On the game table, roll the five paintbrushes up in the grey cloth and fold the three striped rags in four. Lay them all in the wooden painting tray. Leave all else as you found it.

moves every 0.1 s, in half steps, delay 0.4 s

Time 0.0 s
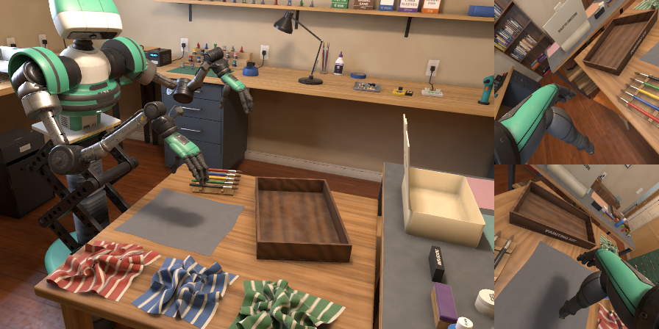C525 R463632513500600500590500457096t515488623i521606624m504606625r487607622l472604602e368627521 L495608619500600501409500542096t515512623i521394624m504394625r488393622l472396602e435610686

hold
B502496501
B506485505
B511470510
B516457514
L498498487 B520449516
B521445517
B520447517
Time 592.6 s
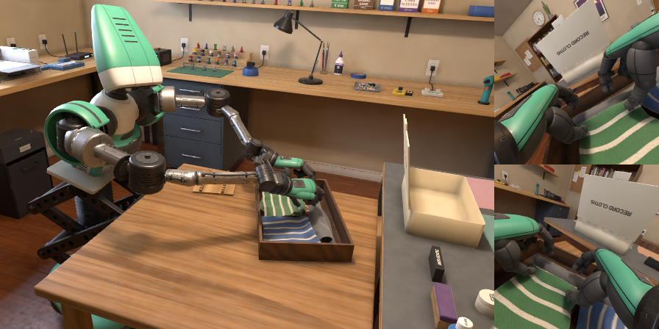C525 R558654516528587540594466508042t515518624i523575626m506575625r490541566l479539559e439614477 L560654540550585480415552507041t515482624i524425626m506425625r490460566l479461560e478605626

R469442491490504505500t500482499i500516499m500517500e479442471 L471442506506502508500t501517499i500484499m500482500
R456452487490504505500t500488498i500512499m500513500 L460450509505504510500t501512499i500488499m500487500
R448460485490504507500i500507499m500507500 L455460512505506510500
R444466484490504507500 L454468514507508510500t500502499i500498499
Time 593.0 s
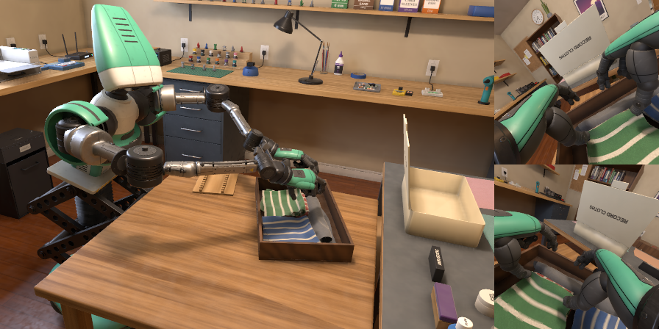C525 R556646515527589537594468509067t515506625i524588626m506588625r490541566l479539559e439608476 L559646540548586481413550507067t515494625i524412626m506412625r490460566l479461560e478601627

R442468483490504507500i500501500 L454472514507506510500
R441470481490506507500 L455472512505506510500
R443468481490506507500 L453472511505506510500e491476522
R442470483490504507500e461468476 L455470512505506510500e489470522
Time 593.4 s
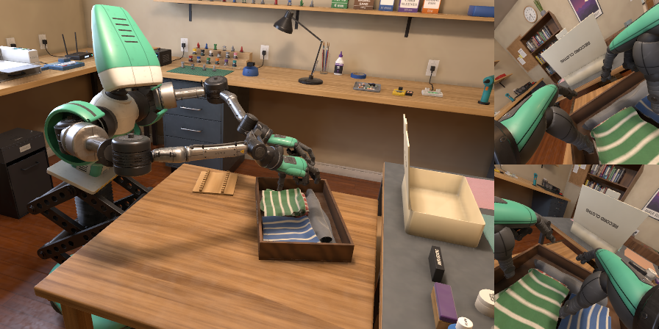C525 R548636512525592530596472508096t515489623i524605625m507606626r490541566l479539559e433598468 L551636542542589483411544512096t515511623i524396625m506394626r490460566l479461560e476594632

R442472483490504507500e462468479 L454472514507508512500
R442468483490504507500 L452470515505508512500
R440476483491504508500 L446474520505508510500
R439478480492504506500 L445476526506510508500
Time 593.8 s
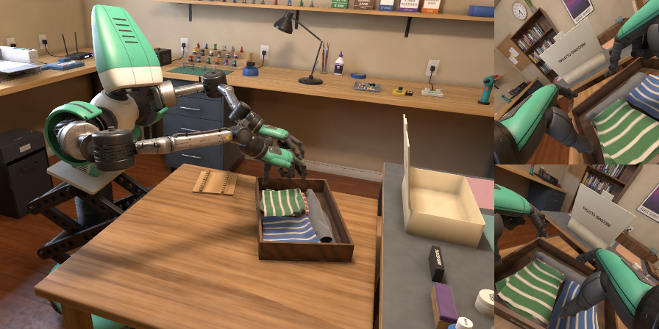C525 R536630508522595521597477505096t515488623i524605625m507606626r490541566l479539559e425591461 L541630545535592485409537517096t515512623i524398626m506394626r490460566l479461560e475589638

R439482480494504507500 L445480530506510508500
R437486480494506505500 L452486530506508508500
R438488478494504505500 L458490529505508506500e484492533
R438492478496504505500 L461492528503508505500
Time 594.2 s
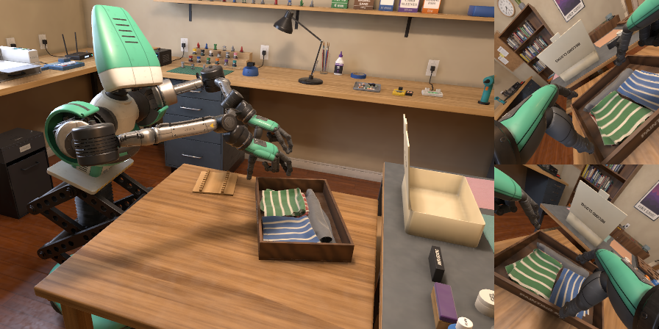C525 R522624504517598513598482503096t515488623i524604625m507606626r490541566l479539559e416586456 L529624549526596487408529525096t515512623i524398626m506394626r490460566l479461560e472585643

R437490480496504505500 L459490528503508505500
R437494480496504505500 L461494528505508506500
R442490479497504503500 L463492527505508506500
R447490481497504503500 L466492523503506505500
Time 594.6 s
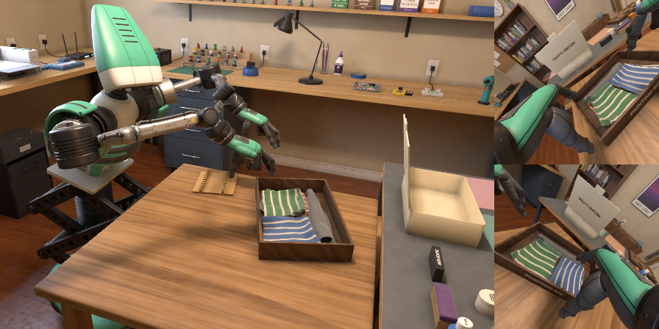C525 R509621499515598509599485500096t515488623i524604625m507606626r490541566l479539559e406585451 L519621555522597489408524532096t515512623i524398626m506394626r490460566l479461560e469584651

R453492484496504505500 L469492520501506502500
R460492486497504503500 L474494517501506502500e484494520
R465494490497502503500e473506494 L478494517503504503500
R473498492e478498498 L484496512
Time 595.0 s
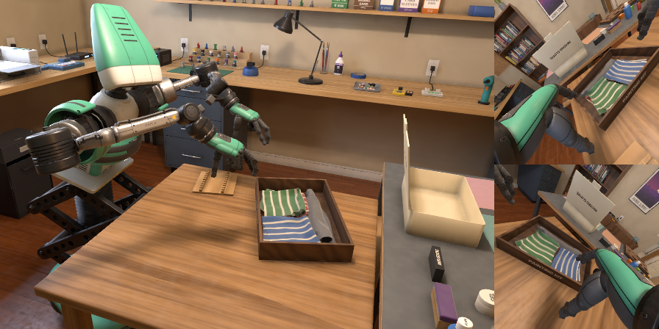C525 R496620494513599506599487497096t515488623i524604625m507606626r490541566l479539559e396587447 L511620560518598490409520537096t515512623i524398626m506394626r490460566l479461560e465583658

R481492492498502501500e484498497 L489492509502502501500
R488500497e496504499 L492500506
Re498500499
R500500500
